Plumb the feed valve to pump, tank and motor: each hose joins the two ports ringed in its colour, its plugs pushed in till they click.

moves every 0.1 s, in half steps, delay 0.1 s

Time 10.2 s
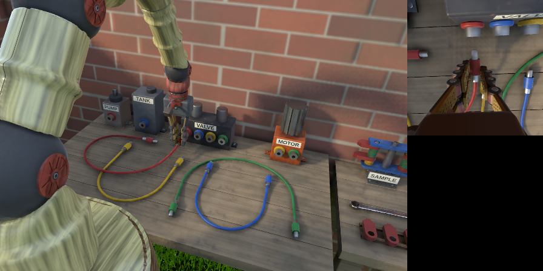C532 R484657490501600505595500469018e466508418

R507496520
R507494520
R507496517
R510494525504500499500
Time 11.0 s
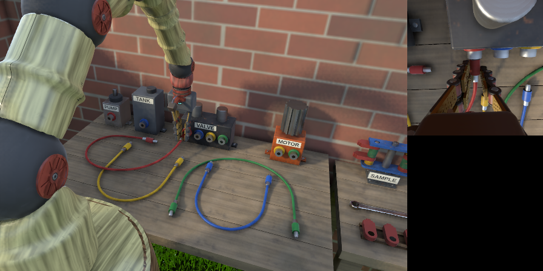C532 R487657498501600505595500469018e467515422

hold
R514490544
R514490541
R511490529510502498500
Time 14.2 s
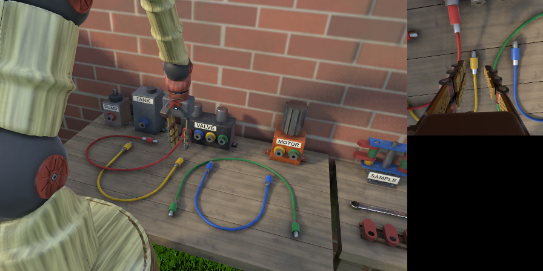C532 R486649473502600505592500461036e466495407

R497514492
R494532487
R492548486
R492550489500498500500
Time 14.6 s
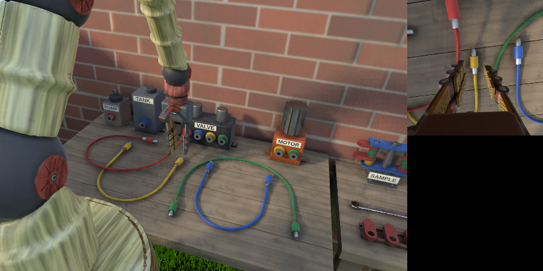C532 R484655471502600505592500460036e466499409

R495548489
R498538494
R500530497
R500520497500500500473
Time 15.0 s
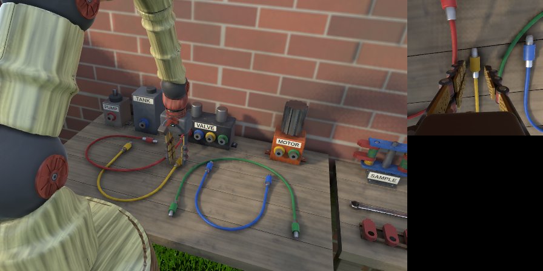C532 R484664470502600505592500461036e467505413

R500510497
R502504499
hold
hold
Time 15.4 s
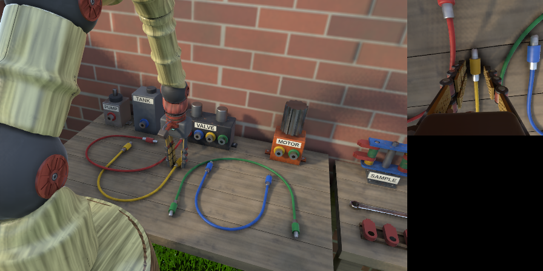C532 R484667470502600504592500461027e467507414

hold
hold
hold
hold
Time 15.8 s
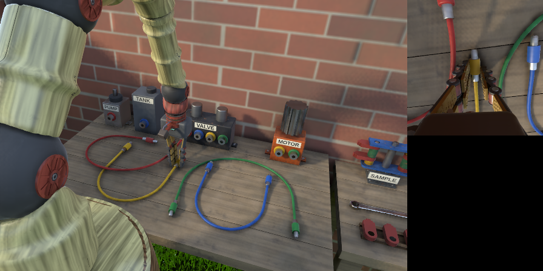C532 R484667470502600504592500461019e467507414

hold
hold
R501496494
hold
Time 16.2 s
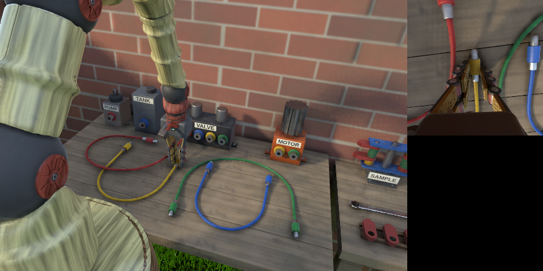C532 R484666470502600504592500461018e467507414

hold
hold
R502472499
R502446499
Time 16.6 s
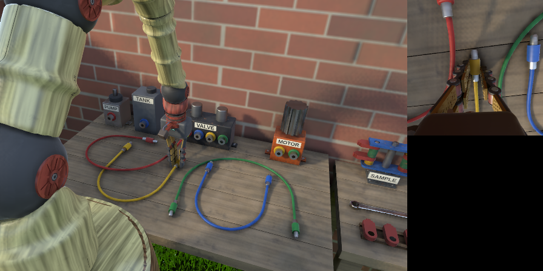C532 R484665470502600504592500461018e467506413

R509420499
R523416498500498500500
R565438509500494500500
R601472520500490500500
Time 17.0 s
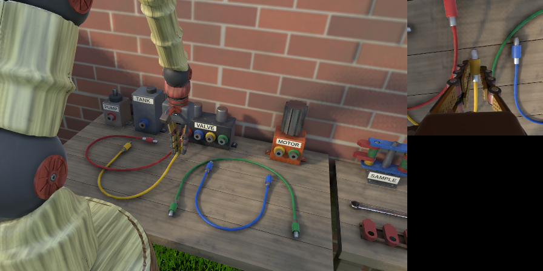C532 R490650471502600505593500463018e468496407

R602508534500490500500
R574528543502492499500
R539534539
R516526530
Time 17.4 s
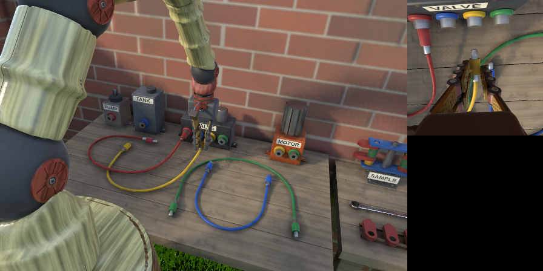C532 R506655479501600505595501469018e478505411

R503510515
Re504512519
R499496498
hold
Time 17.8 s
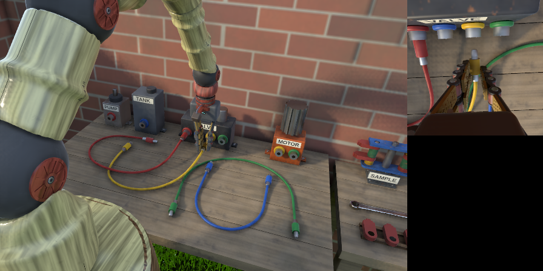C532 R507656481502600506595500469018e478507413

hold
R502500506
R505500514
R505498518
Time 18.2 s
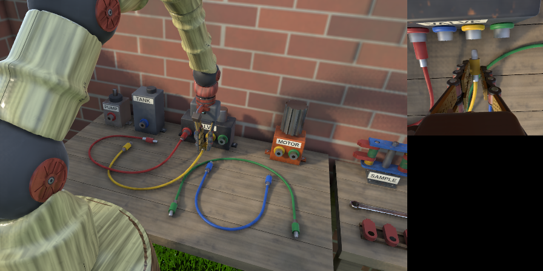C532 R507657483502600506595500469018e479509414

R508496519500500500500
R507496517
R507494517
R508492526503500500500
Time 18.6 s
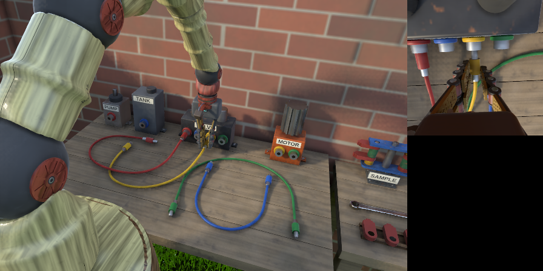C532 R509657487502600505595500469018e479511416

R512494535504500499500
R516494545509500496500
R519494552514500495500
R517492549
